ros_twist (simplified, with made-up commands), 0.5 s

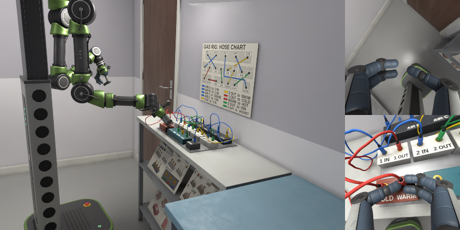R 549 -276 901, 68 -3 -73, -19 -97 -14, 3, tips 0 -10 128, 12 11 130, -12 8 130. L 359 341 1058, 11 33 -94, 48 -84 -24, 16, tips 0 17 130, 12 -16 131, -12 -16 130. Base. Camera -287 -1556 1334, 54 81 -24, 84 -55 3

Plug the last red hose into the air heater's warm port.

right_twist: {linear: {x: -0.002, y: 0.000, z: -0.001}, angular: {x: -0.01, y: 0.04, z: 0.00}}
right_gripper: {position: 0.000}
right_thumb: {thumb_x: 0.000, thumb_y: 0.004, thumb_z: -0.002}
right_index: {index_x: 0.000, index_y: -0.006, index_z: -0.003}
right_middle: {middle_x: 0.000, middle_y: -0.003, middle_z: 0.000}
left_twist: {linear: {x: 0.001, y: 0.000, z: 0.000}, angular: {x: 0.00, y: 0.00, z: 0.00}}
left_gripper: {position: 0.016}
left_thumb: {thumb_x: 0.000, thumb_y: 0.000, thumb_z: 0.000}
left_index: {index_x: 0.000, index_y: 0.000, index_z: 0.000}
left_middle: {middle_x: 0.000, middle_y: 0.000, middle_z: 0.000}
cmd_vel: {linear: {x: 0.000, y: 0.000}, angular: {z: 0.000}}
